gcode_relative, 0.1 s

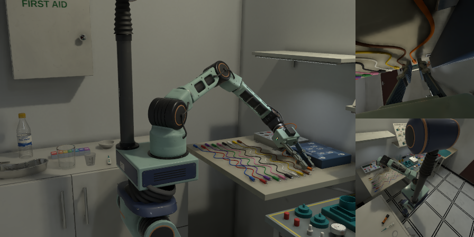R 614 -83 21, 1 -85 -53, 100 1 0, 20. Base. Camera -482 -1178 555, 41 88 -23, 91 -42 0

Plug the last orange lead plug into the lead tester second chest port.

G91 G1 X0.0 Y-0.1 Z-0.4 A0.3 B0.1 C0.0 S0.2
